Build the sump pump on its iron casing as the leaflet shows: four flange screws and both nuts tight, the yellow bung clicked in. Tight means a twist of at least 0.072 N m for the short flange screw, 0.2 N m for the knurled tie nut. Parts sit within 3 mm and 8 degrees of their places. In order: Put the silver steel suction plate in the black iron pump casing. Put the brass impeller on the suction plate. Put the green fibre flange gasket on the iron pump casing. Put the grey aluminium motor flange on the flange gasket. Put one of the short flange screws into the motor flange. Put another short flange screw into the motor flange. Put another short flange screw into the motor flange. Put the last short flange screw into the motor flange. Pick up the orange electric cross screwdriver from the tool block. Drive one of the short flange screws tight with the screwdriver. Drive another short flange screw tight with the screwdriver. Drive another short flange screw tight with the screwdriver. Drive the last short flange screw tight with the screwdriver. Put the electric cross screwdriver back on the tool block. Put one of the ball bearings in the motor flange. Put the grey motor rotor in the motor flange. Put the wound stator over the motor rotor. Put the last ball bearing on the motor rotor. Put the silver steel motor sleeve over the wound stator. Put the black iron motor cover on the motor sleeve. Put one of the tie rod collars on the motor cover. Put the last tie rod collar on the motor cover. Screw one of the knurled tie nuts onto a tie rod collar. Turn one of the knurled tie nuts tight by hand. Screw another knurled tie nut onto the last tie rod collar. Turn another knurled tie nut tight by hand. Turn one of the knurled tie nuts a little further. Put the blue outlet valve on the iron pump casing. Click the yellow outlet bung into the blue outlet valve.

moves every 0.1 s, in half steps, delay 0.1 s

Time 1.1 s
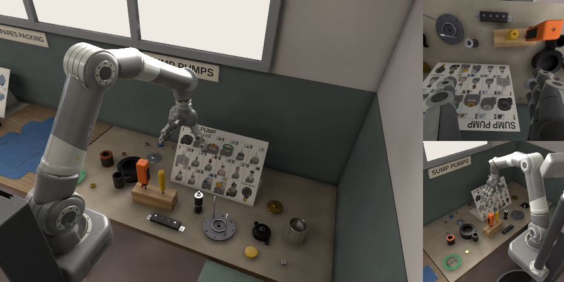C536 R477683500500600500407500538152t500408676i530590678m500590678r470590678e426572426

hold
Ri500503499r500503499
Ri500513494r500513494
Ri500520490r500520490
Ri500527483r500527483
Ri500521485r500521485
Ri500514489r500514489
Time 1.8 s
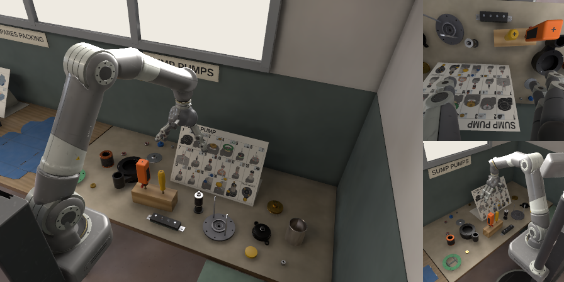C536 R476683500500600500407500538152t500407676i530618663m500590678r470618663e426572426

Ri500507494r500507494
hold
Rt500501500m500499500
R493504505t500509500m500491500
R485510515t500512500m500488500
R469522531t500511499m500489499
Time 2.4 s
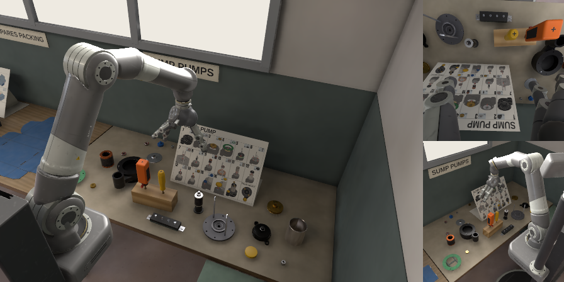C536 R475683501500600500407500538148t500413677i530625657m500584679r470625657e426572427

R455534542t500509499m500490499
R443542550t500507500m500489500
R438548555t500507500m500488500
R437554559t500507500m500488500
R439560559500504500500t500507500m500488500
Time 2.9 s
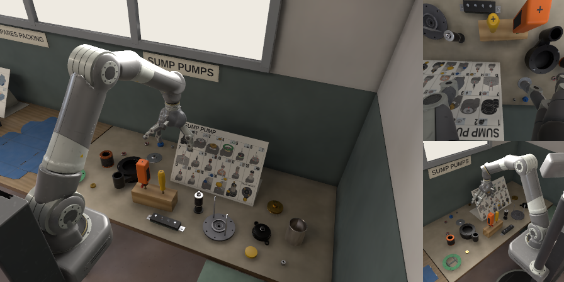C536 R461694514500600499407500538116t500426676i530625657m500566678r470625657e424578438

R442560558502512500500t500508500m500488500
R446562559502518500500t500508499m500488500
R449562561502522500500t500509500m500488497
R455562564502522500500t500509499m500488491
R459562565502514500500t500510500m500487485
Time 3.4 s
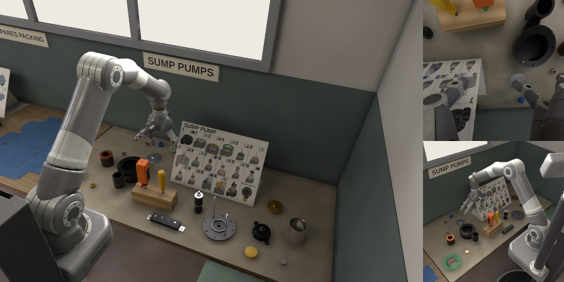C536 R446712531500600499414500552086t500437676i530625657m500546676r470625657e421590454

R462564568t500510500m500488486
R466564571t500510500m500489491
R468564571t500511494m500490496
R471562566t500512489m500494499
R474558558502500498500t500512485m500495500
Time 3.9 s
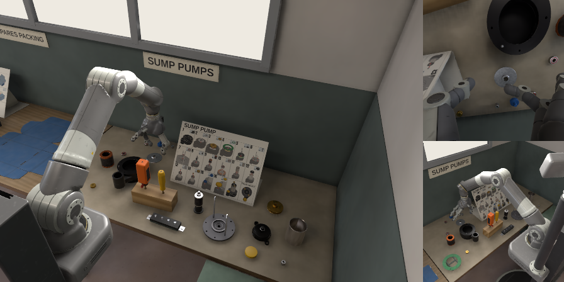C536 R435730550500600499417500555052t500453673i530625657m500528660r470625657e418610470

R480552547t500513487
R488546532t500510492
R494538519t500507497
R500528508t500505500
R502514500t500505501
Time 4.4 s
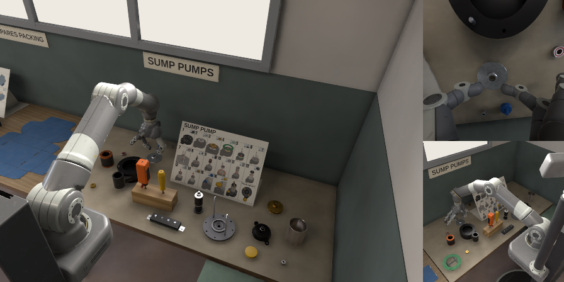C536 R431743560500600499417501555032t500469657i530625657m500524660r470625657e416623477

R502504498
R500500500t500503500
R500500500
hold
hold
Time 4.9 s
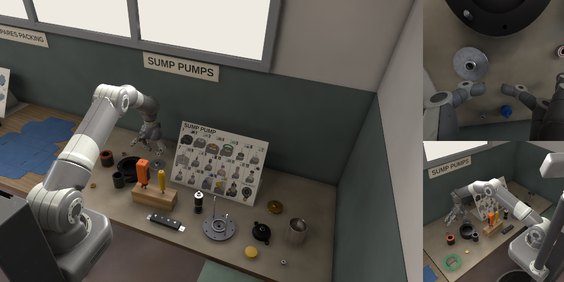C536 R431744560500600500417500555028t500473658i530625657m500524660r470625657e417623477

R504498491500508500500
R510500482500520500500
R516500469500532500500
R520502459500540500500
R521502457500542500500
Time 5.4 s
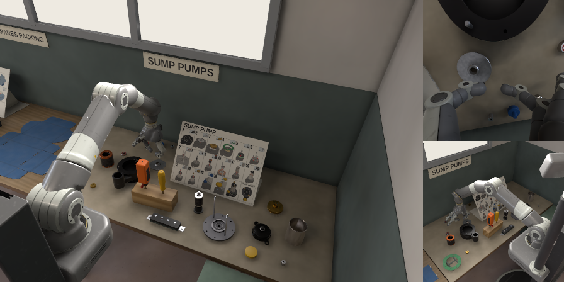C536 R434744555500600500428500570027t500474658i530625657m500524660r470625657e417618475

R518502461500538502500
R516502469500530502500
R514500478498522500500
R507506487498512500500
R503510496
